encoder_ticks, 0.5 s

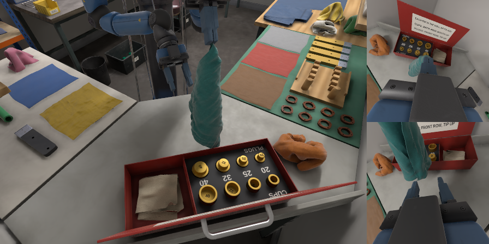R joints -52 -7 113 -33 -61 39, 444 83 210, 78 24 -57, 29 -96 0, 50. L joints -15 11 139 -13 -105 19, 525 149 405, 72 4 -69, 17 -98 12, 0. Torso joints 767. Base. Camera 947 58 625, -64 4 -77, 8 100 -2
1453,1971,3331,1676,1354,2493,50,1880,2173,3635,1898,851,2262,0,767,0,0,2048

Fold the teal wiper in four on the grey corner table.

1453,1971,3331,1676,1354,2494,50,1882,2173,3634,1900,850,2271,1,767,0,0,2048
